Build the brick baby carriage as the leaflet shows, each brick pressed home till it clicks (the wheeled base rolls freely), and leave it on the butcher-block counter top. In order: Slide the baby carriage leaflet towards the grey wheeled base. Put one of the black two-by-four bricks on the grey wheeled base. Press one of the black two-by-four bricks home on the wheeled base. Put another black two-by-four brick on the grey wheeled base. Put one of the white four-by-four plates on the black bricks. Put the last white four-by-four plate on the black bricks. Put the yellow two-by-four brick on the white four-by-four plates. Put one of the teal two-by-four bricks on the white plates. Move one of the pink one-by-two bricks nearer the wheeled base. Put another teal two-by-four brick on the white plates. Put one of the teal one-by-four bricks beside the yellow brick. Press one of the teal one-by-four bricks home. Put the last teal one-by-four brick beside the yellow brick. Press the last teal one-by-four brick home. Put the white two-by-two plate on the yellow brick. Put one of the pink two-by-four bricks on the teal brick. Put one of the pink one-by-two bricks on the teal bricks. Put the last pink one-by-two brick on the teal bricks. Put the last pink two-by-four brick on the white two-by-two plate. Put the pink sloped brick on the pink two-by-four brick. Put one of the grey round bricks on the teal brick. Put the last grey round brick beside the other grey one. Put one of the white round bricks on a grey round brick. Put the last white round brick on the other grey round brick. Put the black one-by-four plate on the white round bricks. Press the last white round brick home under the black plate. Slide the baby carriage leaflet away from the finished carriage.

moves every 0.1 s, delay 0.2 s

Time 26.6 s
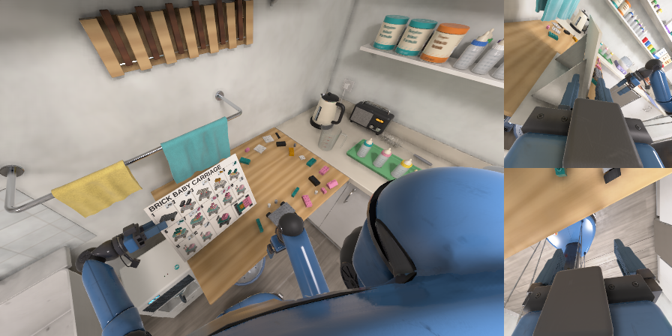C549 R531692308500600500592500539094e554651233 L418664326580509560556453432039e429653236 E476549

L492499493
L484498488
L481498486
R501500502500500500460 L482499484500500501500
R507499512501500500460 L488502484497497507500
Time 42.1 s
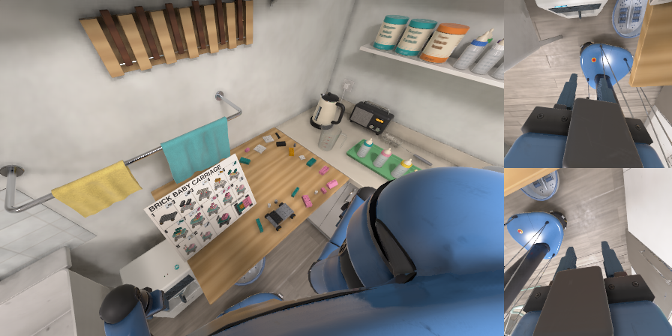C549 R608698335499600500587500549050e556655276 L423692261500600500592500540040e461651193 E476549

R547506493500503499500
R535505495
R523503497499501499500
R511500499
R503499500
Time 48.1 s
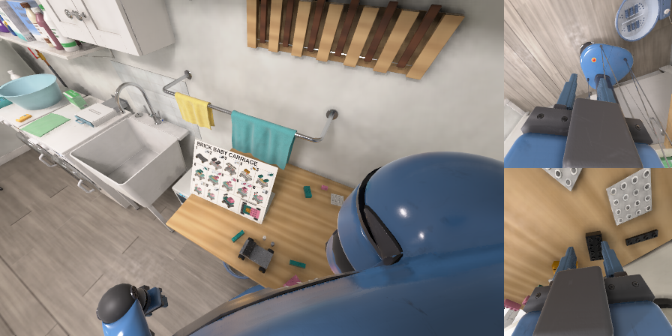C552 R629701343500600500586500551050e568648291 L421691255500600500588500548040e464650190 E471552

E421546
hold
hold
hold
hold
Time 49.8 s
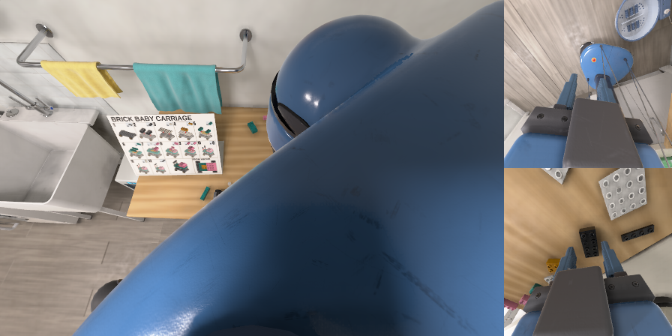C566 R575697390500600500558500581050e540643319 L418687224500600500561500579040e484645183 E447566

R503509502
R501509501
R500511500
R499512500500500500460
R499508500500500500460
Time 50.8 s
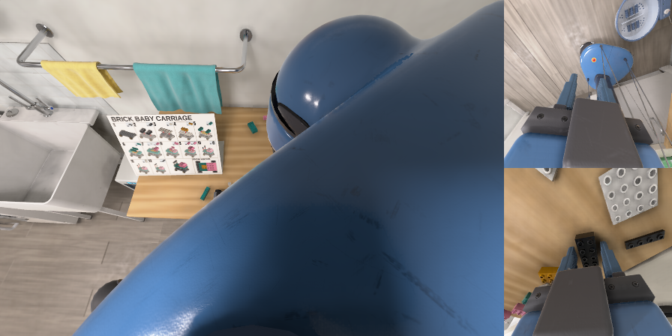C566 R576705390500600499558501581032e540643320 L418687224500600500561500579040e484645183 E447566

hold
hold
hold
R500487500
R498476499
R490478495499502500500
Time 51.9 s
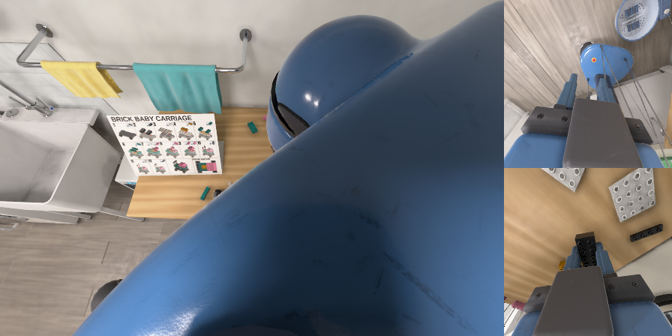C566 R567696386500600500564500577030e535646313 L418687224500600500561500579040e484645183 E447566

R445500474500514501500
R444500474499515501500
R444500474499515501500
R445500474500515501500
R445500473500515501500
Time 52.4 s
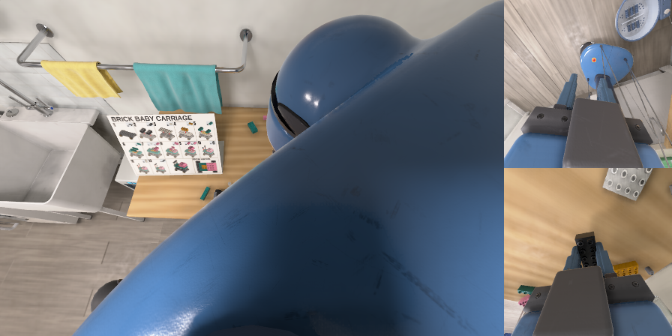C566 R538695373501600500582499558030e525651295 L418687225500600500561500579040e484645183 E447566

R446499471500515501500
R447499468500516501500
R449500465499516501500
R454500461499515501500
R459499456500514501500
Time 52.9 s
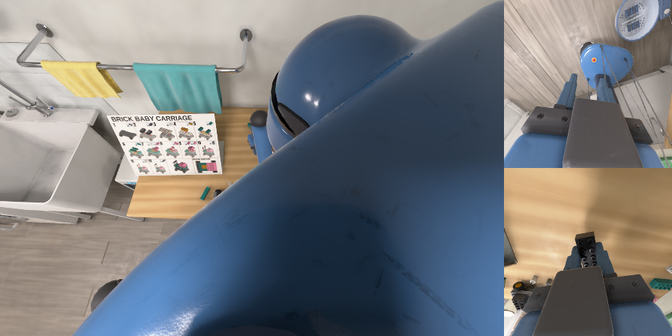C566 R507695357501600501595499532030e524651281 L418687224500600500561500579040e484645183 E447566

R465499450500513501500
R472499445499512501500
R481499442499510501500
R488500441499508501500
R493500444499506501500
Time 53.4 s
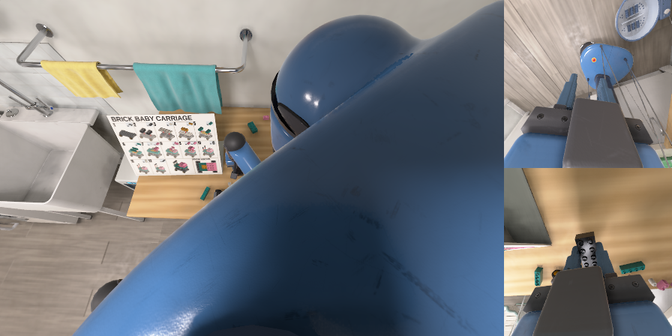C566 R486694332501600501600499506030e535649271 L418687224500600500561500579040e484645183 E447566

R497500449499505501500
R499501459499503501500
R500502472499502501500
R500501485
hold
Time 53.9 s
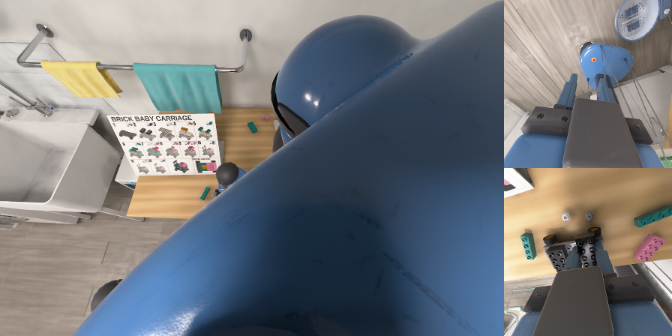C566 R482694304500600501600500495030e554644272 L418687225500600500561500579040e484645183 E447566

hold
hold
hold
hold
hold
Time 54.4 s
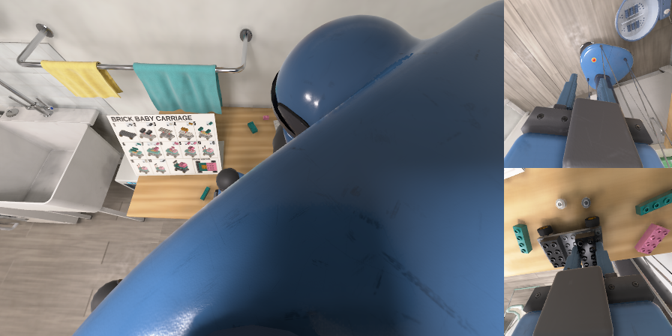C566 R482694300500600500600500494030e557644273 L418687224500600500561500579040e484645183 E447566

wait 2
R499502500
R499504500
R499504500
R500503500
R500502500
R500502500
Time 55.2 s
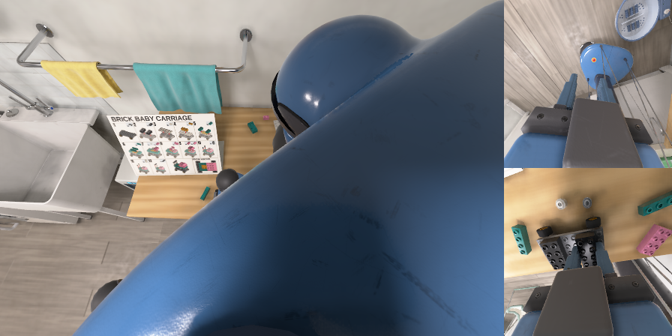C566 R482696300500600500600500494030e557644273 L418687224500600500561500579040e484645183 E447566

hold
R500503500
R500506500
R501510500
R501514500
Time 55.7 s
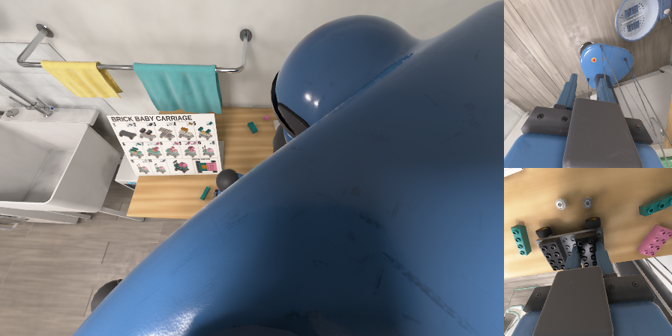C566 R481696300499600500600501494030e557644274 L418687225500600500561500579040e484645183 E447566

R502515500
R502514499
hold
hold
hold
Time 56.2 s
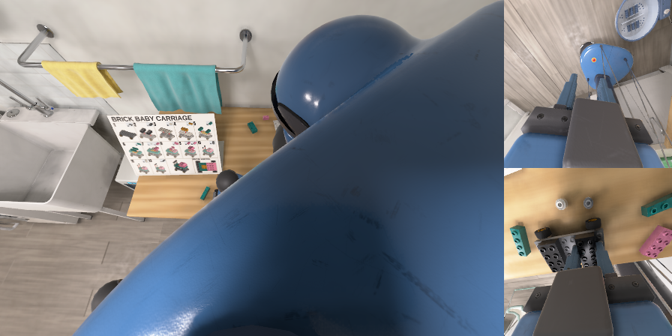C566 R481698301499600501600501494031e556644274 L418687225500600500561500579040e484645184 E447566

R503507500
R503502500499500499514
R501501500499500499513
hold
hold
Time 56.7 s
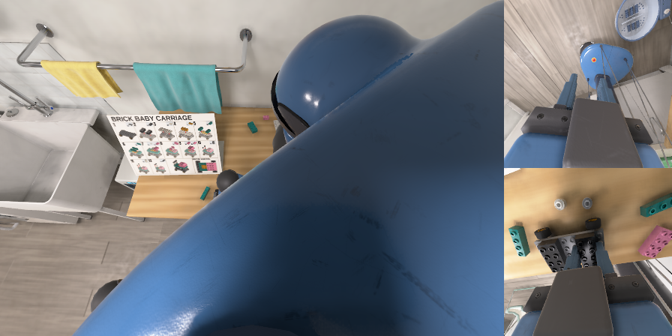C566 R481697300500600500600500494031e557644274 L418687225500600500561500579040e484645183 E447566

R501499499
R500490500
R500482502
R501484510
R502491521500499500538
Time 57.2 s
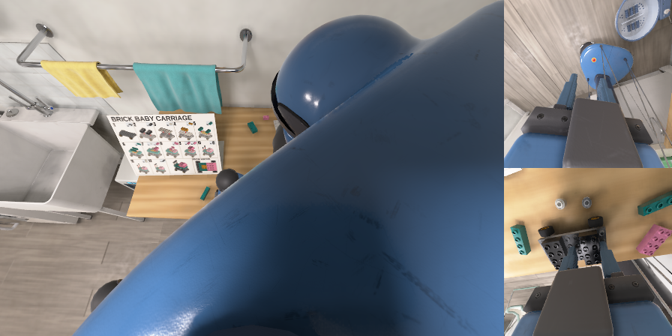C566 R482694300500600500600500494043e557644274 L418687224500600500561500579040e484645183 E447566

R504497537500497500500
R507500549500496500500
R511502556501496499500
R515502559501496499500
R519502560501496500500
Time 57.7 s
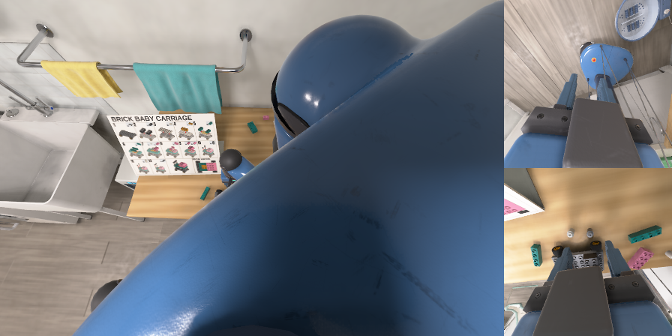C566 R484691319499600499600500499070e546646268 L418687225500600500561500579040e484645183 E447566

R521502559501495500500
R525502557501495499500
R527501556501496499500
R529501555501496499500
R532502554501496499500
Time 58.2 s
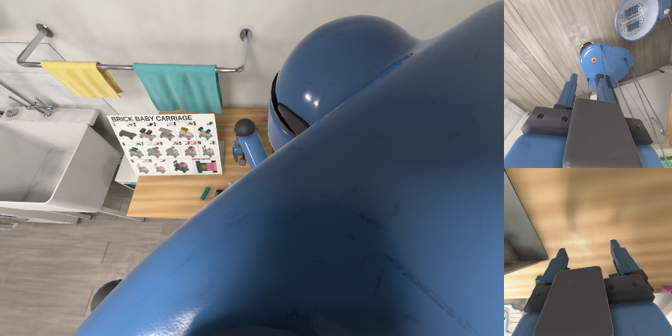C566 R498692353499600499600501508081e525651280 L418687224500600500561500579040e484645183 E447566

R534502553501496499500
R535501551501497499500
R537501550501497499500
R538501549501496499500
R539501547500496499500
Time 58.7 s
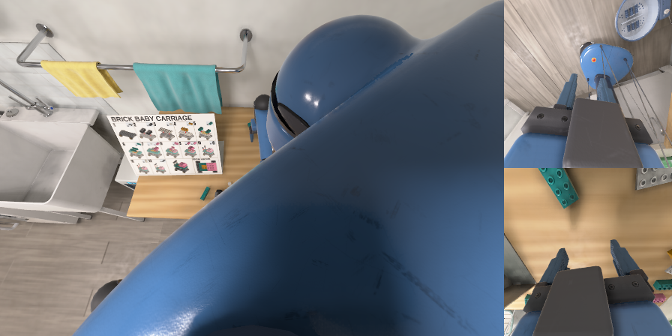C566 R516693379500600499599500514081e522650299 L418687224500600500561500579040e484645183 E447566

R540501545500497500500
R536501540501497500500
R530502533
R520506521501499499500
R510509511501499499500
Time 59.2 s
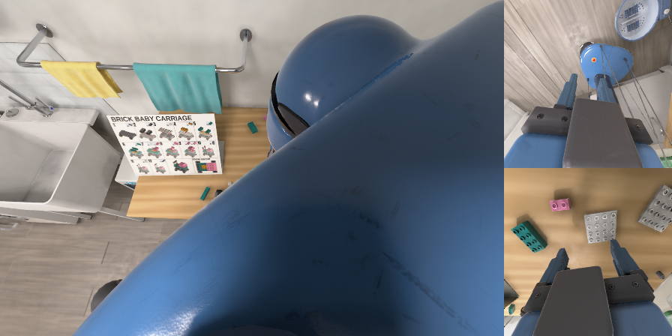C566 R537694402499600499598501520081e527643322 L418687224500600500561500579040e484645183 E447566

R503507504
hold
hold
hold
hold
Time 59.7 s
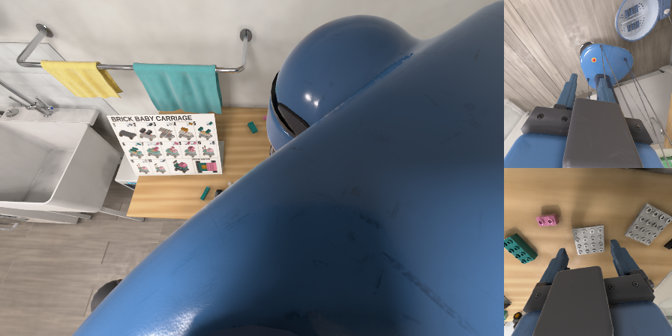C566 R541697407500600500598500521081e529640328 L418687224500600500561500579040e484645183 E447566

R501509501500503500500
R502518502500506500500
R502519501
R501514500
R500509500
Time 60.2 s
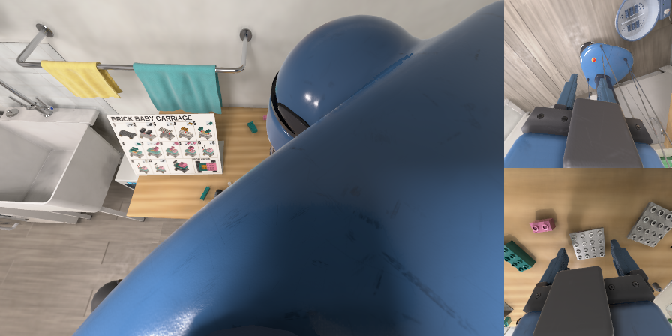C566 R542702407500600500599500516081e530640328 L418687224500600500561500579040e484645183 E447566

R500505500
hold
hold
R500500499500500500460
R500500500500500500460
R500500500500500500460
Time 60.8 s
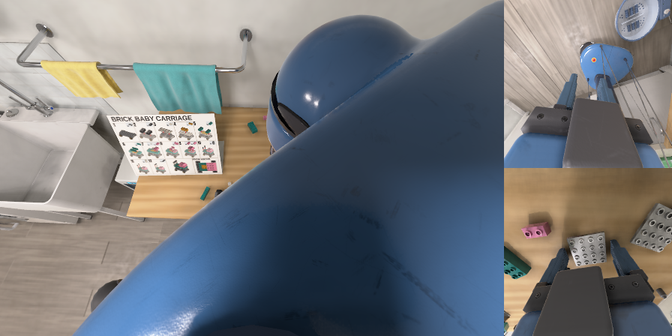C566 R542706407500600500599500516081e530640329 L418687224500600500561500579040e484645183 E447566

hold
R500500500500500500460
R500500500500500500490
R500500500500500500490
R500500500500500500490
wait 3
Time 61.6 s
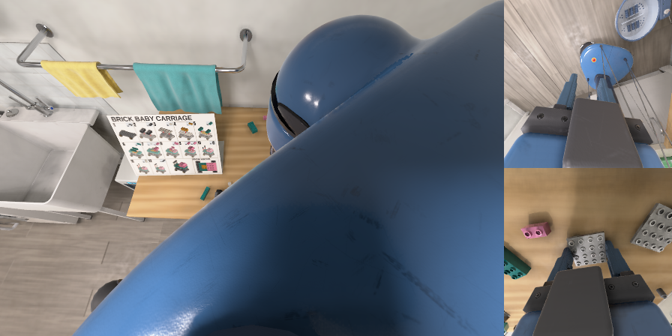C566 R542706408500600500599500516063e530640329 L418687224500600500561500579040e484645183 E447566

hold
R499487499
R498475497500499500500
R492477491500495500500
R483485483499490500500
R473490472499483500500
R465492462500477500500
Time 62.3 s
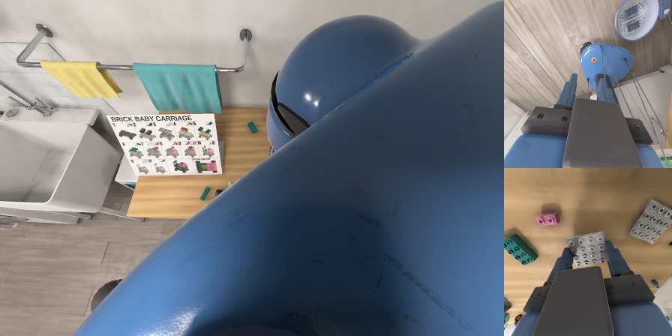C566 R539698405500600500598499521063e529641326 L418687224500600500561500579040e484645183 E447566

R461494456500475500500
R459494453499475501500
R460494452499475501500
R462495451499475500500
R464495450499476500500
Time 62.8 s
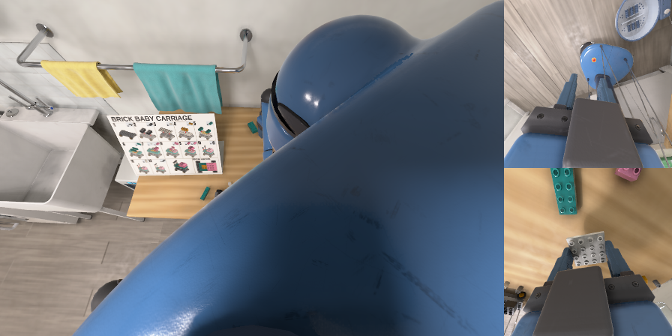C566 R519693383500600500579499561063e523649306 L418687224500600500561500579040e484645183 E447566

R465495449499477501500
R467495447499478501500
R468495446500479501500
R471496445500481501500
R473496443499482500500
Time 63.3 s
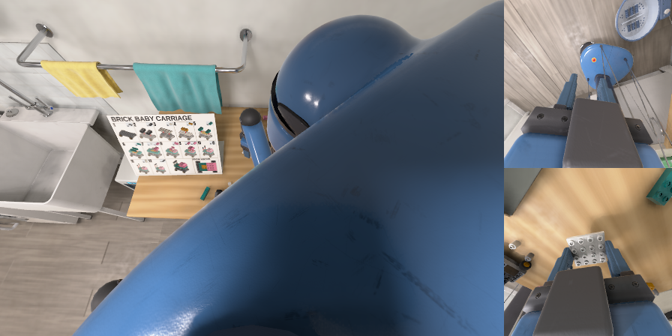C566 R499690355501600500546499589063e524651284 L418687224500600500561500579040e484645183 E447566

R476497442499484500500
R480498442499486501500
R484498441499488501500
R487498441499490501500
R491499447499493501500
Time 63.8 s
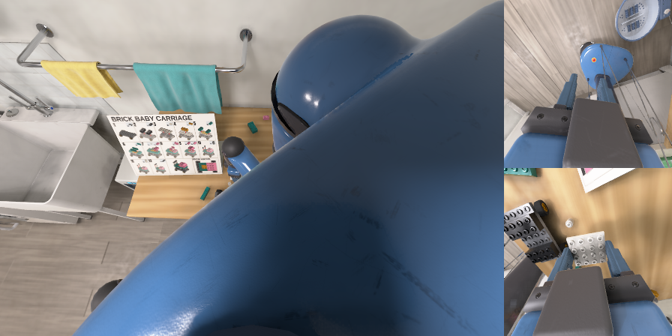C566 R485688324501600501516499599063e538648269 L418687224500600500561500579040e484645183 E447566

R495501457498496500500
R497506472498498500500
R498511485
R499508494
hold
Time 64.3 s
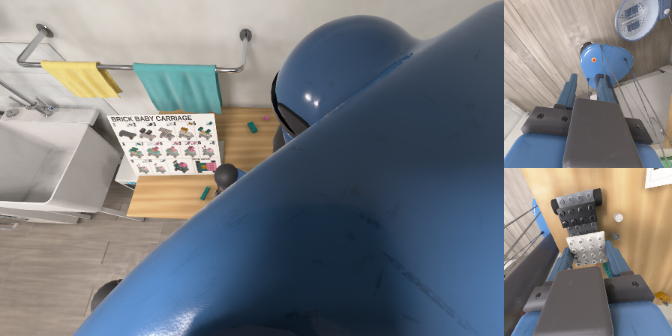C566 R482689301501600500506500600063e554645273 L418687225500600500561500579040e484645183 E447566

hold
hold
R500500500
hold
R500500500500499500500
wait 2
R503501500
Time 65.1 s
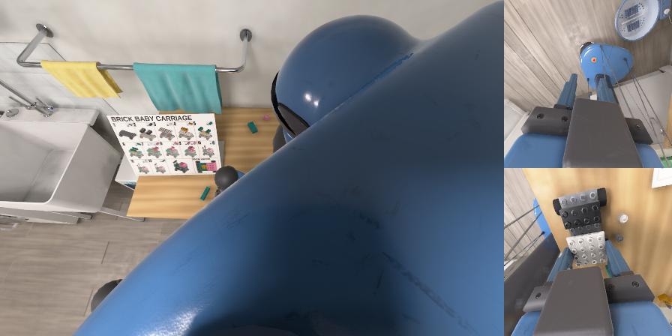C566 R482691300500600500506500600063e556644274 L418687224500600500561500579040e484645183 E447566

R505502500500499500500
hold
R501501500
R500502500
R500502500
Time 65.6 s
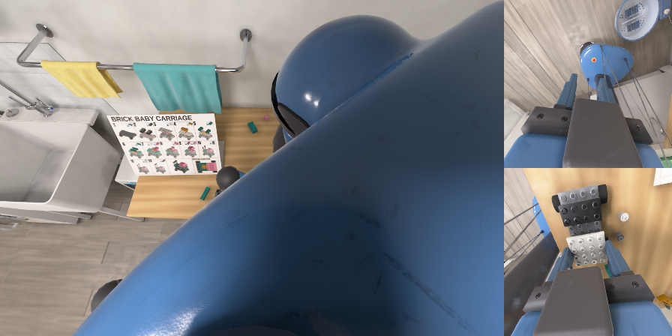C566 R483692300500600500505500600063e557644273 L418687224500600500561500579040e484645183 E447566

R500502500
hold
R500502499
R500504499500500500500
R501506500
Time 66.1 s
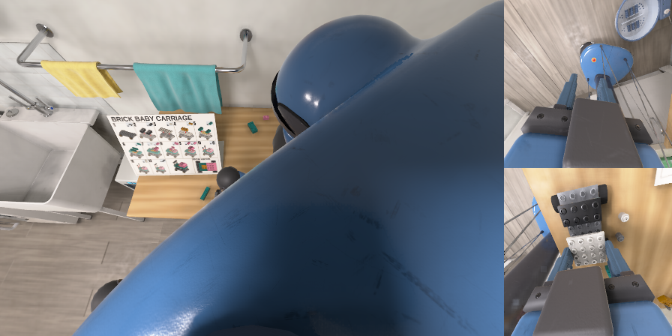C566 R483692300500600500505500600063e557644273 L418687225500600500561500579040e484645183 E447566

R501509500
R501513500
R501514500
R501513500
hold
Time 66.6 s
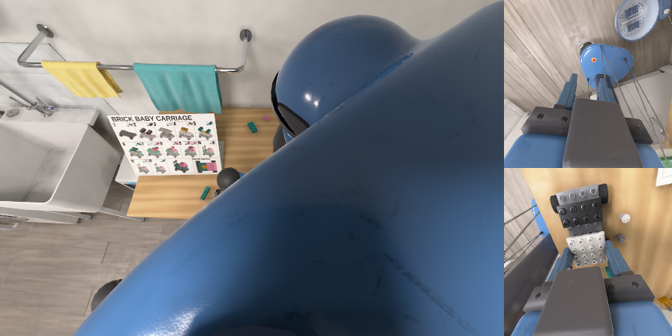C566 R482694301500600500505500600063e557644273 L418687225500600500561500579040e484645184 E447566

hold
R502506500
R502502500500500499514
R501500500500500499512
hold
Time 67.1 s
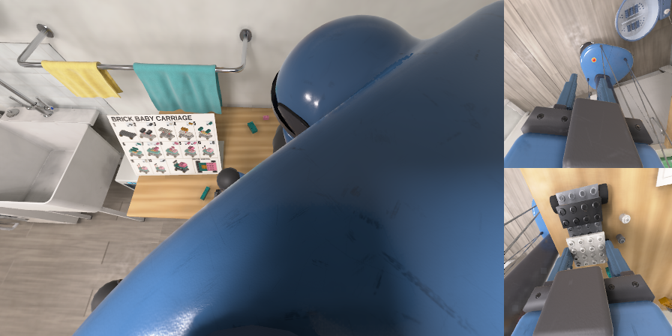C566 R482694301499600500505500600063e557643273 L418687225500600500561500579040e484645184 E447566

hold
hold
hold
R500499500
R500494500
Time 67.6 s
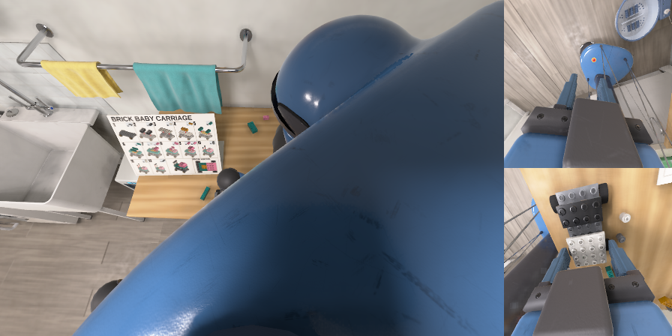C566 R483694300500600500505500600075e557643273 L418687225500600500561500579040e484645183 E447566

R500487501500500500507
R501483507500501500500
R501482515500502500500
R503485530500504500500
R506489545500506500500
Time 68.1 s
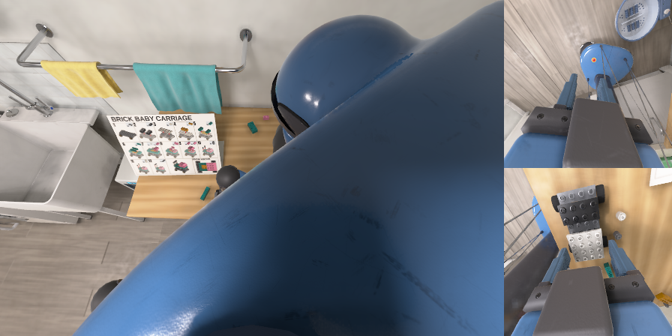C566 R483688302500600500506500600075e554644271 L418687224500600500561500579040e484645183 E447566

R511492555501507501500
R516493559503507502500
R520495559504506501500
R524496558505506501500
R529498557504506500500
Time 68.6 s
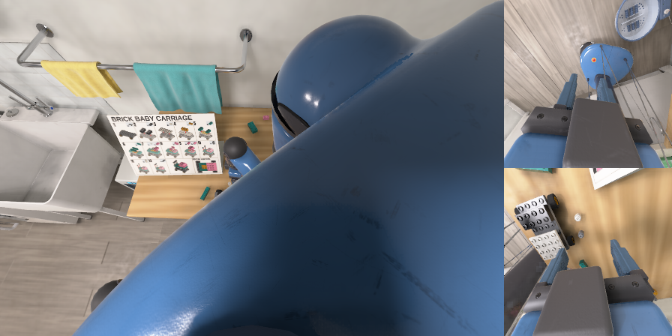C566 R489682329497600502517499598082e535649268 L418687224500600500561500579040e484645183 E447566

R532500555503505499500
R534502553502504498500
R536503551500504498500
R539504549499504498500
R541505547498503498500
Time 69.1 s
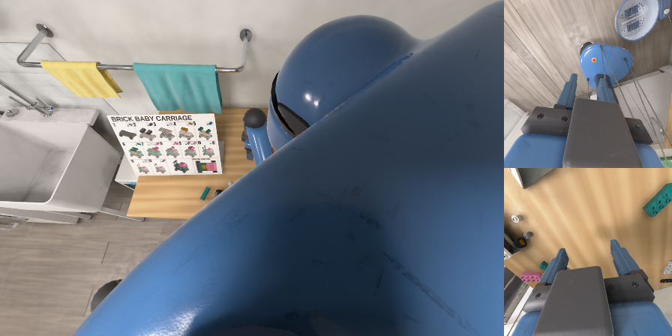C566 R504682356497600506526494596082e524651280 L418687225500600500561500579040e484645183 E447566

R542506545496503498500
R543506544496503498500
R544507543498502499500
R545508542
R546509541501501499500
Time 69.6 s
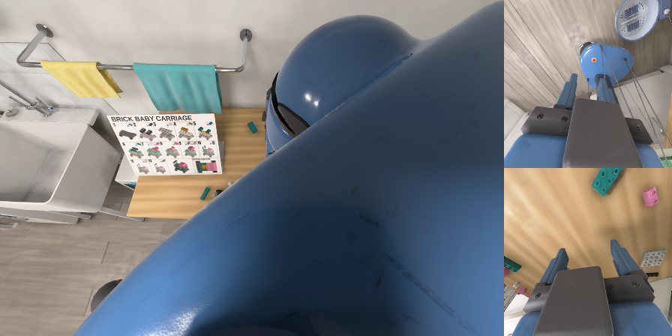C566 R530685384500600500532500595082e525648310 L418687224500600500561500579040e484645183 E447566

R546510540501502499500
R547510539
R547510537
R543510533
R536509528
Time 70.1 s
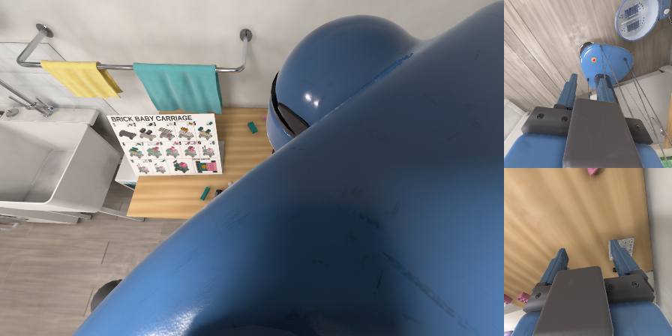C566 R553690404500600499534501594082e534640327 L418687224500600500561500579040e484645183 E447566

R524511518
R512513509
R504508504
hold
hold
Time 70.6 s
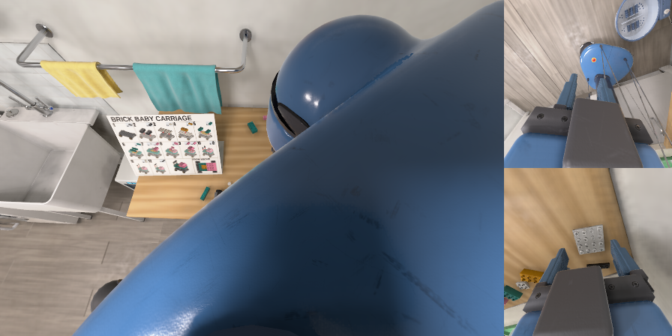C566 R570696415500600500534500594082e543629341 L418687224500600500561500579040e484645183 E447566

R499501500500501500500
R500501500
hold
hold
hold
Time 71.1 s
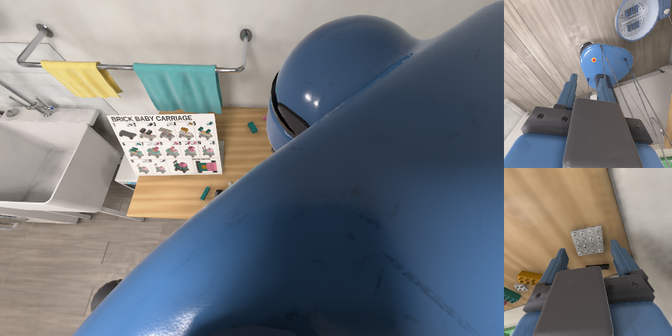C566 R571697416500600500535500594082e543629341 L418687224500600500561500579040e484645183 E447566

R500509500
R501517500
R501518500
R500516500
R500511500
R500505500
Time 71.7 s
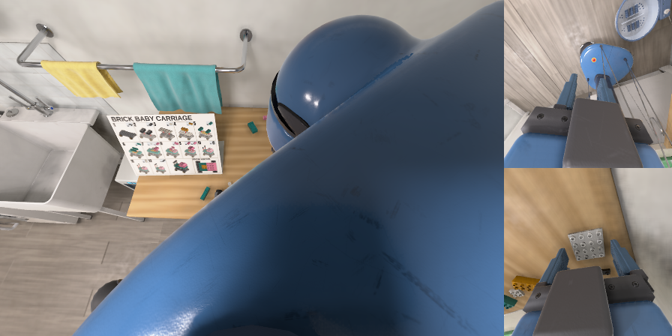C566 R571704416500600500535500594082e544627343 L418687224500600500561500579040e484645183 E447566

hold
hold
R500500500500500500460
R500500500500500500460
R500500500500500500460
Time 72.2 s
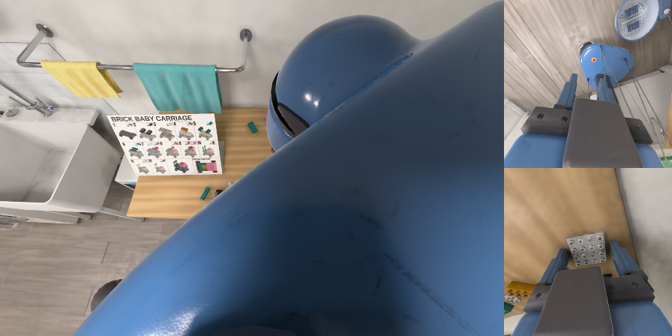C566 R571706416500600500535500594082e544627344 L418687224500600500561500579040e484645183 E447566

R500501500500500500460
R500500500500500500460
R500500500500499500490
R500500500500499500490
R500500500500500500490
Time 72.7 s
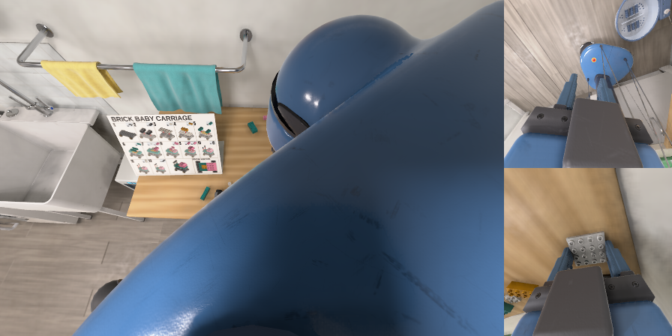C566 R571706416500600500535500594063e544627344 L418687225500600500561500579040e484645183 E447566

hold
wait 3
R500487499
R498475498
R490476492500499500500
R480484484500498500500
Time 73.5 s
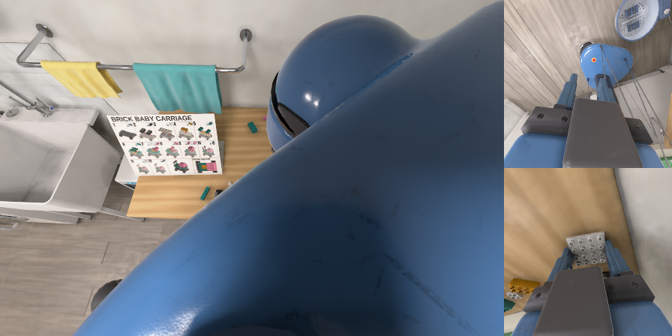C566 R571702416500600500534500594063e544628342 L418687224500600500561500579040e484645183 E447566

R467490474500497500500
R458493466499496500500
R453495461499495500500
R451495459499495501500
R451495457499495501500
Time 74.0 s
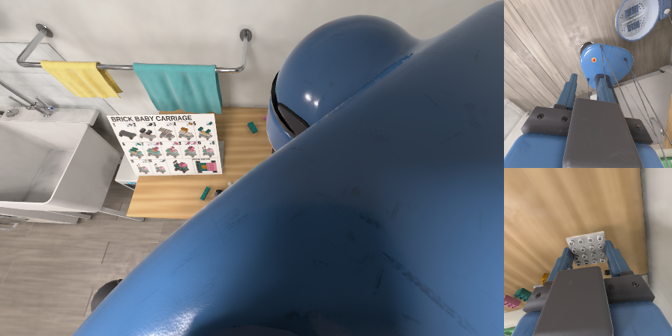C566 R555695404501600500529499596063e535639328 L418687224500600500561500579040e484645183 E447566

R453495457500495501500
R453495457500496501500
R453495456499496500500
R454495455499496500500
R455495455499496501500
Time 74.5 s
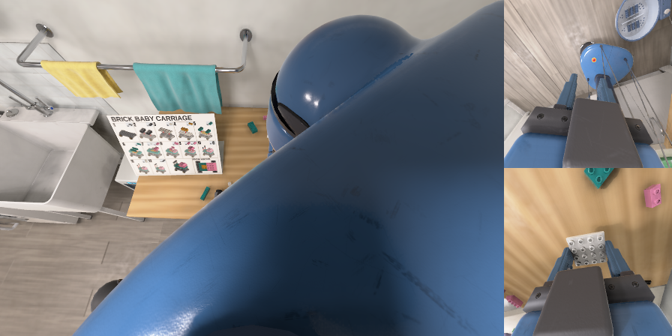C566 R528692381501600501521499598063e524649304 L418687224500600500561500579040e484645183 E447566

R456496454499496501500
R457496453499496501500
R458496452499496501500
R459496451499497501500
R460496450500497501500
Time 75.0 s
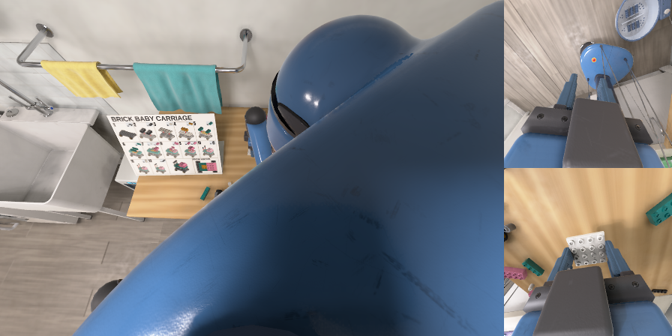C566 R503689356501600500513500599063e524651283 L418687224500600500561500579040e484645183 E447566

R462496449500497501500
R463497448499497501500
R465497446
R467498446499498501500
R469498446
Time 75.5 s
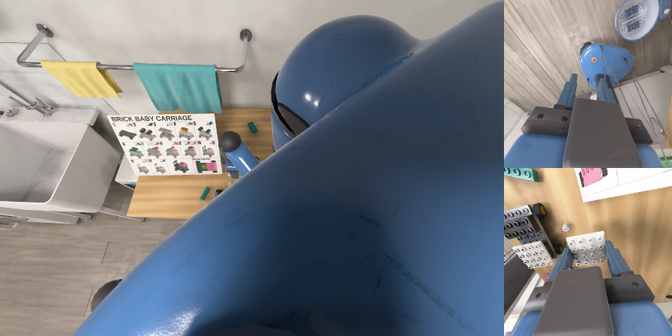C566 R482687329501600501508499600063e534650273 L418687225500600500561500579040e484645183 E447566

R474498451
R480500460498499500500
R487506473
R493511485
R498508494
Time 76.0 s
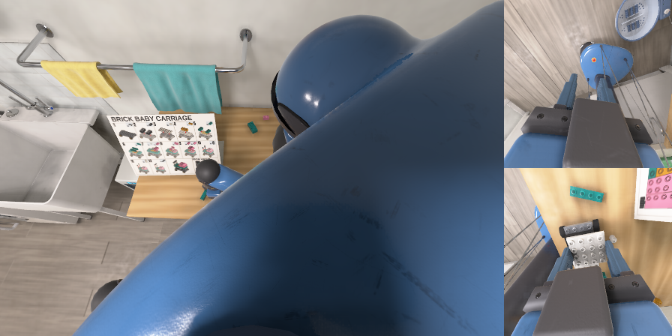C566 R467687303501600501505499600063e541649279 L418687224500600500561500579040e484645183 E447566

hold
R500500500
hold
hold
hold
hold
